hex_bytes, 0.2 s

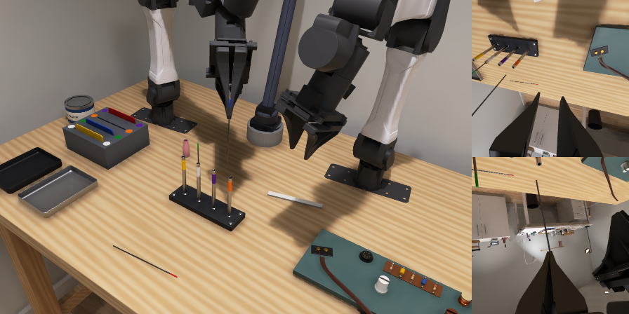R 1 341 627, 3 47 -88, 100 1 4, 1. L 130 385 582, -40 90 -15, 69 19 -70, 30. Camera 596, 2 57 82, 100 -4 0

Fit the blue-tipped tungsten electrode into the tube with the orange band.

8388537E77E37DC79AFE680080080080080080099E
